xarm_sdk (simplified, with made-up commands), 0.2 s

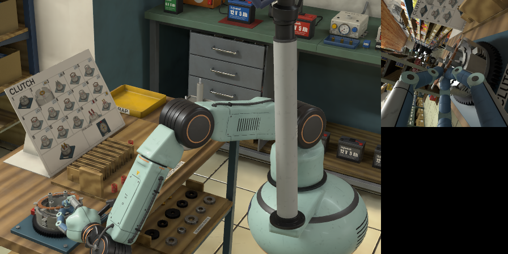R 442 426 90, 88 -46 -10, -7 8 -99, 1, tips 0 -10 146, 6 4 146, -6 5 145. Base. Camera -476 1502 1049, 41 -79 -46, -88 -47 3
arm.set_servo_cartesian([442.3, 425.5, 90.3, -95.5, 2.2, -117.9])
arm.set_gripper_position(4)
arm.move_thumb(0.0, -10.1, 146.3)
arm.move_index(5.7, 4.4, 145.8)
arm.move_middle(-6.2, 4.7, 145.3)
base.move(0.0, 0.0, 0.0)

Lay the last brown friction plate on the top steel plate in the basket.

arm.set_servo_cartesian([442.3, 425.5, 88.3, -95.5, 2.2, -117.9])
arm.set_gripper_position(0)
arm.move_thumb(0.0, -11.1, 146.3)
arm.move_index(6.7, 5.4, 145.8)
arm.move_middle(-7.2, 5.7, 145.3)
base.move(-0.1, 0.0, 0.0)
